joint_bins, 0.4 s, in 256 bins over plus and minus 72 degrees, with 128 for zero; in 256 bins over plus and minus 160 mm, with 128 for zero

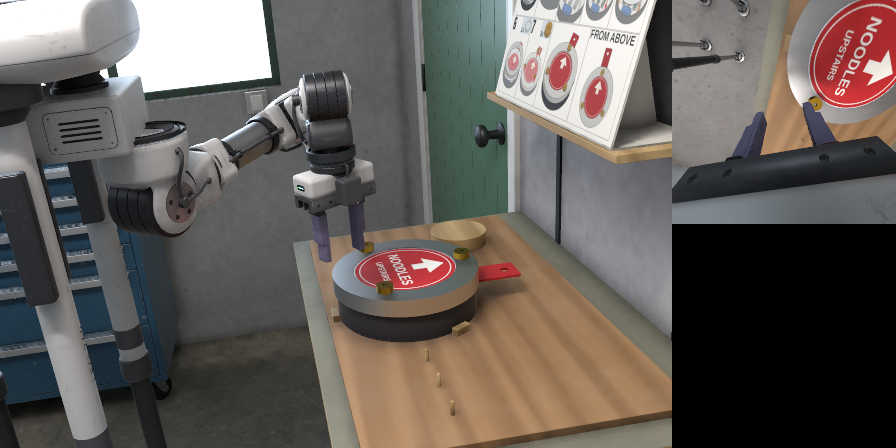R joints -54 95 64 140 -113 -103 151, 508 -80 172, 1 0 -100, 88 47 0, 50. Torso joints 647. Base. Camera 426 -1020 564, 8 93 -35, 99 -12 -10

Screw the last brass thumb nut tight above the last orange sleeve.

done
